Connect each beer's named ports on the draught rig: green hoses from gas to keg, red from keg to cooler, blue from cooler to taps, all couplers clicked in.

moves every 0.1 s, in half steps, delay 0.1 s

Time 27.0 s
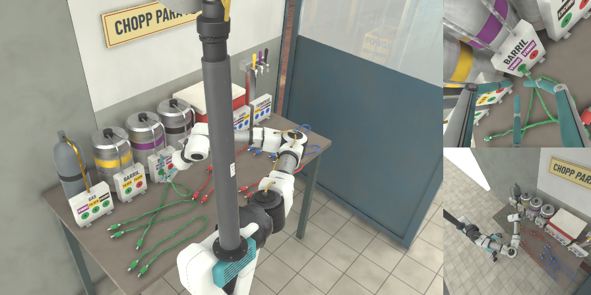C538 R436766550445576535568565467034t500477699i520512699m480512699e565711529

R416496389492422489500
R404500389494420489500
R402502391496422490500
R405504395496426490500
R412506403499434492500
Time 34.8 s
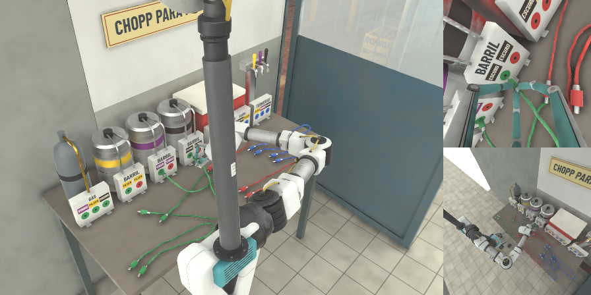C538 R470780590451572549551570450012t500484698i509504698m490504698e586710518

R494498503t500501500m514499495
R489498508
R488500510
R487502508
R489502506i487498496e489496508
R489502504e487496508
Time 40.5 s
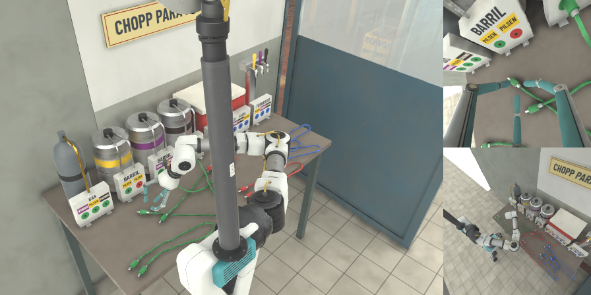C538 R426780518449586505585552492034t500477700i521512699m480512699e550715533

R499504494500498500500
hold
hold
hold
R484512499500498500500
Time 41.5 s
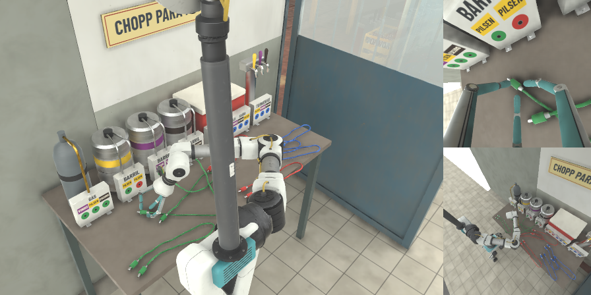C538 R421788516449586503586551495034t500477700i521512699m480512699e545719533

R498520498
Ri500501501
Rt500501499i499502501m501501501
Ri497501501m503501501
Ri497501501m503501501
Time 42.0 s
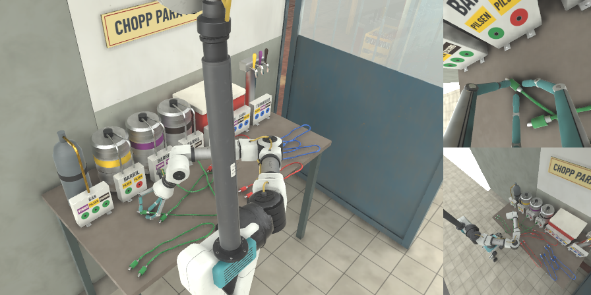C538 R421790516448586503585552495030t500477699i519508698m481508698e544720533

Rt500499500m503501501
Ri497501501m503501501
Ri497501501m503501501
Rt500499500i497501501m504501501
Ri497501501m504501501
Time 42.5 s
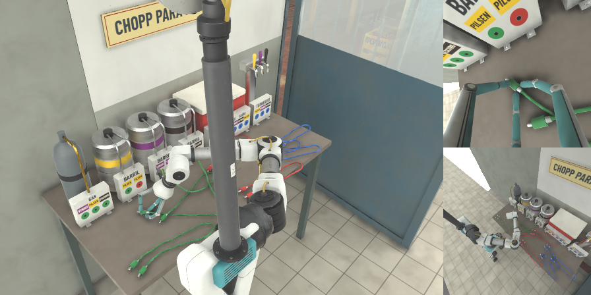C538 R421791516448586503585552495024t500475699i515506698m486505699e544720533

Ri497501501m504501501
Rt500499501i501504501m504500501
Rt500502500i498502500m503501500
Rt500507498i492499498m507499497
Rt500508498i492498498
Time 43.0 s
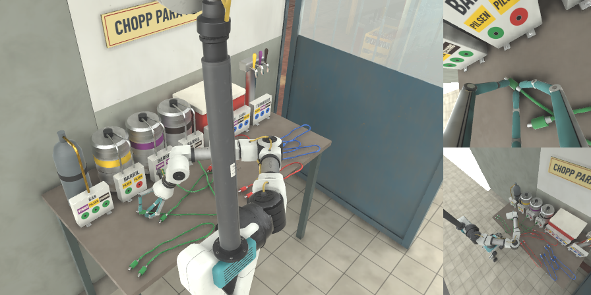C538 R421791516448586503585552495022t500474699i513505698m489503699e544720533

Rm506498498
Rt500506499i494497498m504497498
hold
hold
R502506498
Rm504496499
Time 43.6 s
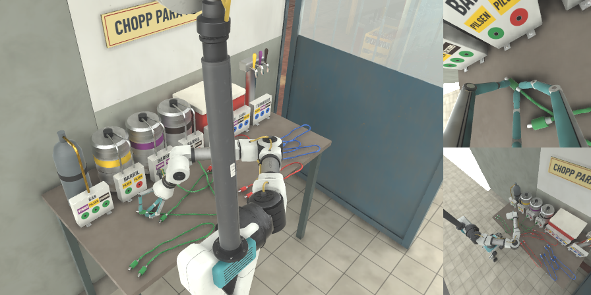C538 R420791516448585503585552495019t500475699i512505698m491504698e544720533

hold
hold
R497478492500504498500i495496499m503497499
R488454488500510498500e485478505
R471440475500524500500m504497498
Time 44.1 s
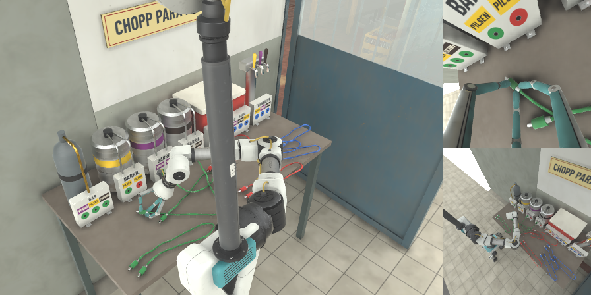C538 R421790516448585503585552494017t500478698i511504698m490503698e544720533

R455442463502540502500t500503499i494497497m506497497
R443458451503554504500i493497497m507496497
R436466448503564506500t500503499m506497498
R436470448503566508500t500504499i491496496m507496497
R437474452506564509500
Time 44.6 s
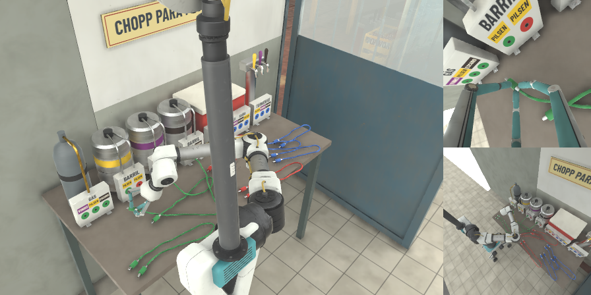C538 R411781510450584520578554469015t500479698i511503698m491503698e529717534

R436482460508556511500i490496496m509495497
R434490471508548513500t500501500i494499498m505498498e386506473
R433502485511534516500e410510473
R435510499515524518500
R442516506515514516500
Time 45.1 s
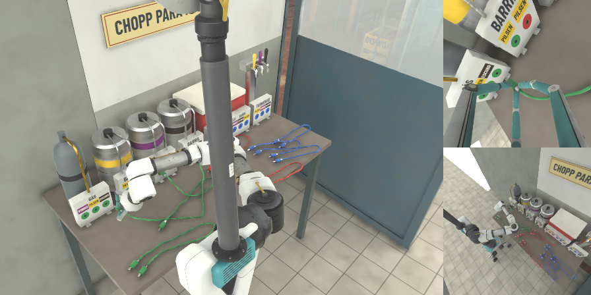C538 R397778506454579541559562448015t500479698i511503698m491502698e503718530

R453516508513508514500i493499498
R470510505m506498499
R486506500505500505500
hold
Rm506498498
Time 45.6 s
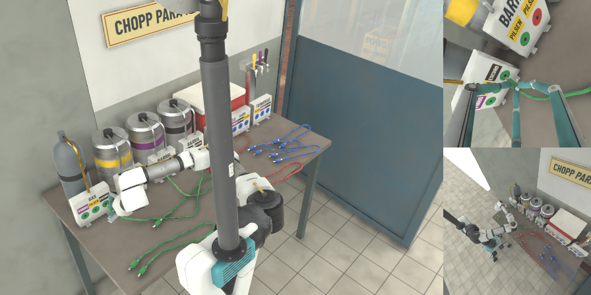C538 R390780508451572549551569450015t500479698i511503698m491503698e496721526

hold
hold
R500498498i492499497
hold
hold
R497500505
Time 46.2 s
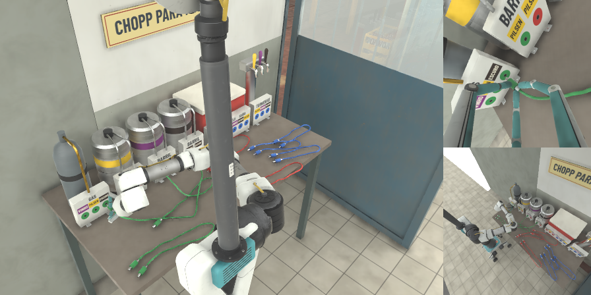C538 R390780508450572549551570450015t500480698i511503698m491503698e496721526

R494504511i492500498
R492506514
R490506510
R489504506
R490502504i491499497
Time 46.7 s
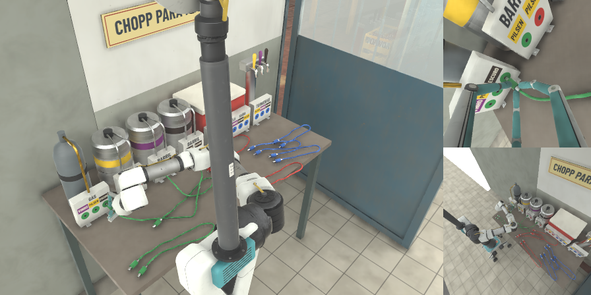C538 R388781510450572549552570450015t500480698i511504698m491503698e496721527

R490500504
R493498505
R491496506496502499500
R490492504491504497500t501500500m507498497
R490490504489506496500i491498497m508496497
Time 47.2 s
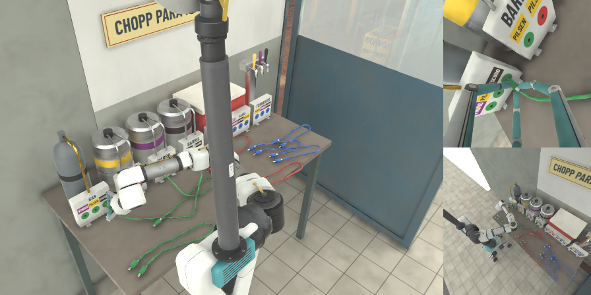C538 R387781511451573548552569449015t500480698i510505698m491504699e496722526

R490488504489506494500t500502499i492497497
Rt500504499i491496497m510495496
Ri490495496m511494496
hold
hold
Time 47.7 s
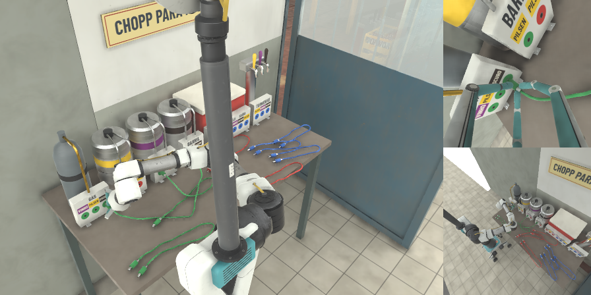C538 R386780511455577545552564443013t500483697i511505698m491506698e495721526

R495500505510500510500t500503499i487494495m512492495
R493502507518500519500t500506498i484492493m515491493
R493504509527500528500i484491493m516490493
R491502508527500530500i483492493
R490498510527500528500t500502500i484493494e508514501
R484494515522500523500i483492494
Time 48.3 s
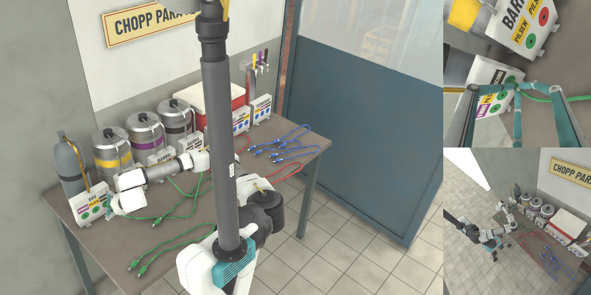C538 R385781512446566553544575451011t500487696i511505698m492506698e496723526

R481492520515502516500t500502500i484491494
R479490522t500504499i481488493m517487493
Rt500504499
R485490517
Rm518485493
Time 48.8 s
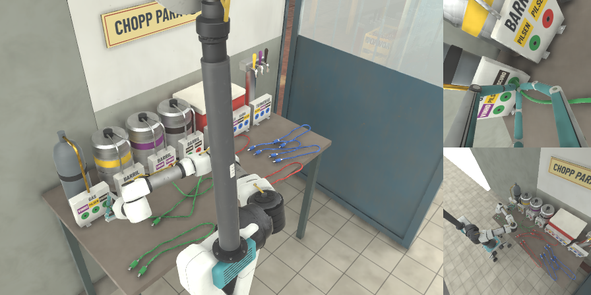C538 R384780513441556558537583458010t500491695i510508698m493509698e496725526

Rt500502500i481486493
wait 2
R495496507t500502499i480486492
R505502495
R510504488500500500500t500498501i487490495m511488495
R514502485497500496500t500491503i500499499m498498499
R510498488490500490500t500488503i509506501m489506501
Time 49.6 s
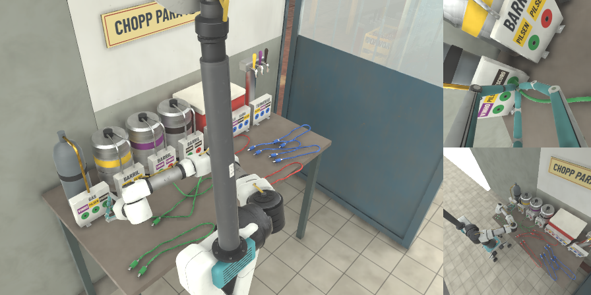C538 R385780513441556558537583458008t500489696i510505698m492505699e497726526

R507496493485500482500t500489503i510508501m488508501
R500492498480500479500i509506501m490506501
R496492501478500477500i503502500m496502500
R496490499478500477500
R498482498480500479500
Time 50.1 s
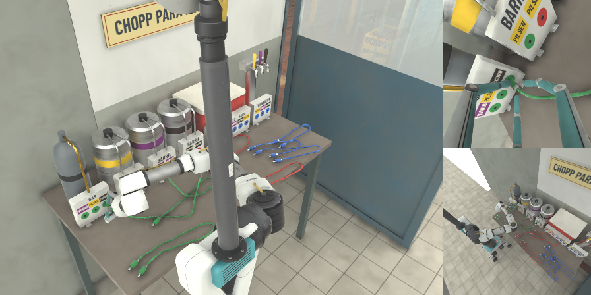C538 R386781512448567552545574450035t500476700i521512699m479512699e496723526

R505462493485498484500e497468505
R512438488492496491500
R526430487495488495500
R539432489497476496500
R553448499497460494500
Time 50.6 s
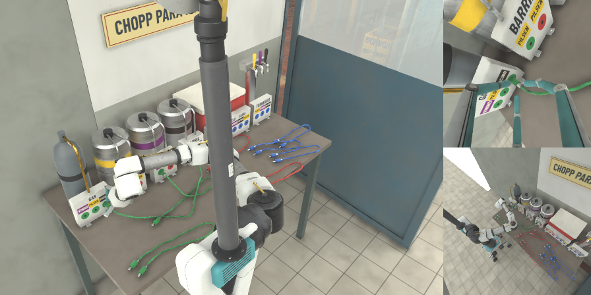C538 R388773510454577544553564444035t500476700i521512699m479512699e496717527

R563460503497446492500
R571474510496434490500
R573482512496426490500
R573490514499422492500
R572496516499420494500
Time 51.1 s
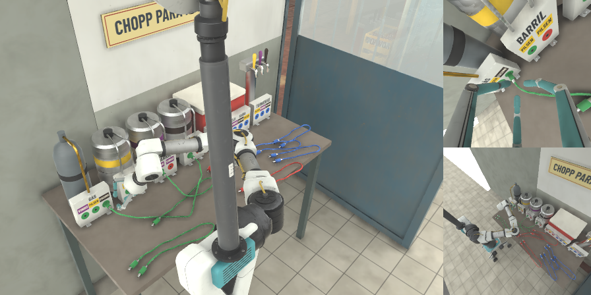C538 R400766510446581523573559466035t500476700i521512699m479512699e518713534

R568500517499418496500
R566502517501418496500
R564504515501416496500
R562504516503418495500
R559504514502420498500
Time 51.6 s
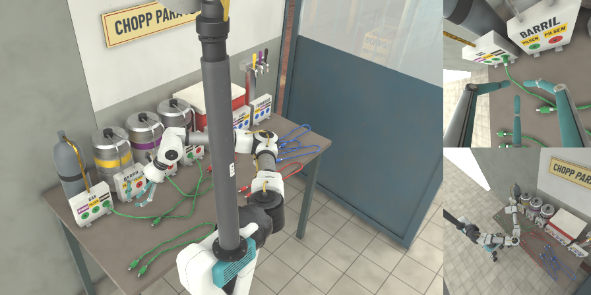C538 R414766511445583491582555512035t500476700i521512699m479512699e540715534

R557504513502424498500
R557514511502430498500e516510497
R557524511504436497500
R558542508504446497500
R558554506504456497500
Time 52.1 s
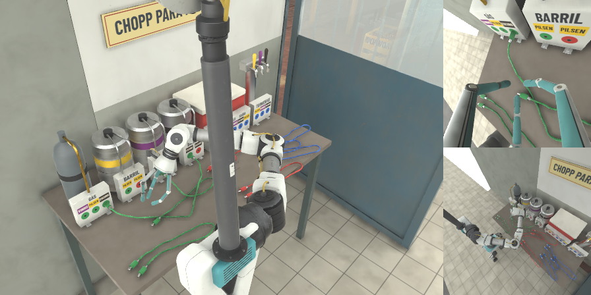C538 R427769513458585467567553552035t500476700i521512699m479512699e545718533

R554556505504466497500
R543548503502474500500
R527532501502484500500
hold
R504504497
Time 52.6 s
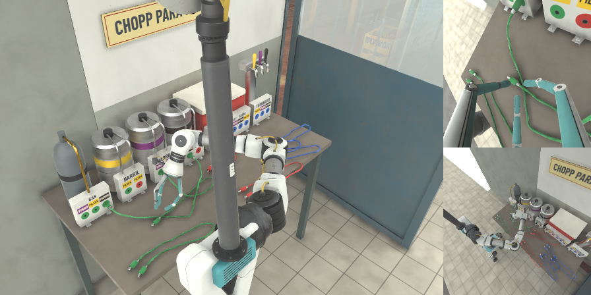C538 R438779514468586459553552568035t500476700i521512699m479512699e549721532

hold
hold
R497504492t500506499i496498500m504497500
R494510487500498500500i491495500m509495500
R491518481t500506499i496498500m504498500
R490518479t500504500i496498500m504498500
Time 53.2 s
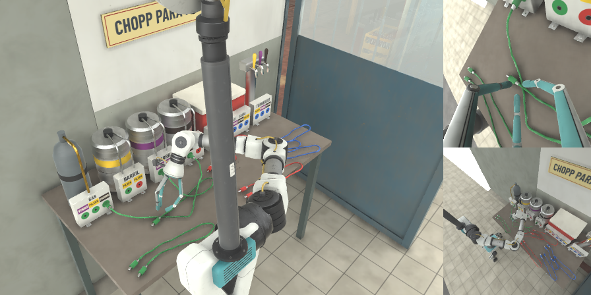C538 R438780513469586459552551568025t500481699i517510699m483509699e549722532

R490520479500498500500t500500501i500500501m501500500
R491520481t500502499i494497498m506496498
R491522483500496500500t500502500i499499500m501499500
R491524485t500503499i497498499m503498499
R494528487t500506498i493496498m506497498
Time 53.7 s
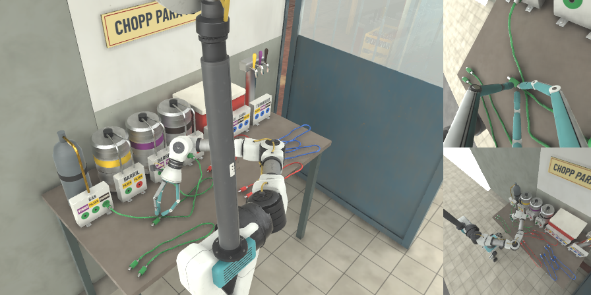C538 R436784510469586458551552569014t500485699i511506698m489506698e547724532

R496528487t500499500i500500501m500500501
R497520480t500502500i497498499m503498499
R495510472t500497502i505503502m496502502
R494504466m497502501
R494502465t500495501i507505502m493505502
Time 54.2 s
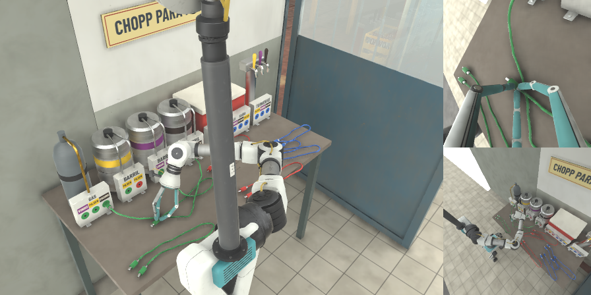C538 R435789507470586458550552570009t500488699i509505698m491505698e545726532

R495500468t500489501i511507501m491506501
R496496476t500488500i512507500m492505500
R498490486t500492500i511506500
R501484496t500499500
R505480503t500502500
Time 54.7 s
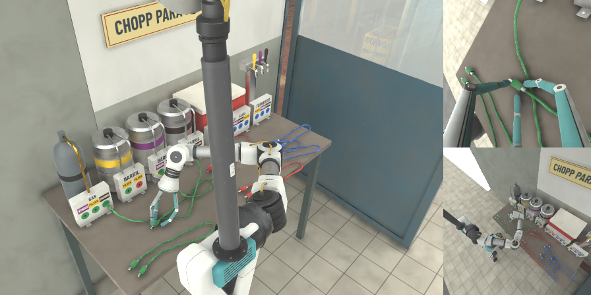C538 R434789502470586458550551570036t500474700i521513699m480512700e544726532

R508476509i500499500
R510476512i496497500
R511476516t500501500i495497500
R511476516
R509478515
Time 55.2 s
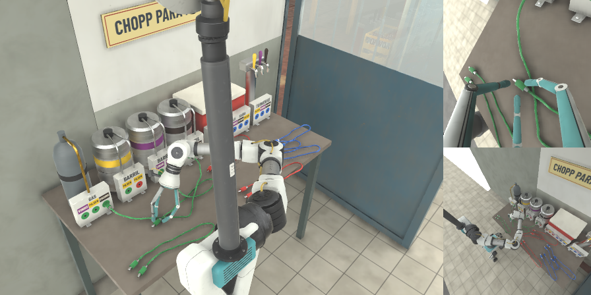C538 R435785504470586458550552570036t500476700i522513699m480512699e546725532

R506484509
R503490504
hold
hold
hold
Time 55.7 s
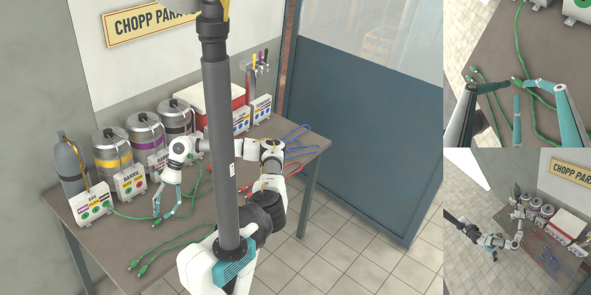C538 R436782506470586458550552570034t500477700i521512699m480512699e547723532

R500500498495500505500t500503500i498499500m502498500
R500502500488500510500t500505500i496498500m504497500
R502506502482500513500t500501500i499500500m501500500
R502510502480500514500t500505498i494497498m506497498
R500520500482500513500t500501500i499499500m501499500e521520490
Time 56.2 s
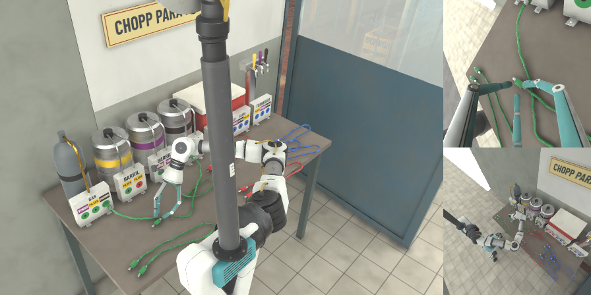C538 R436782506466581452547559566028t500480700i518511699m482510699e549725531

R500532498488500510500t500503499i497498499m503498499
R500542498493500505500t500506499i494496498m507496498
R500544498t500499501i501500501m499501501
R498534498
R494522501t500496501
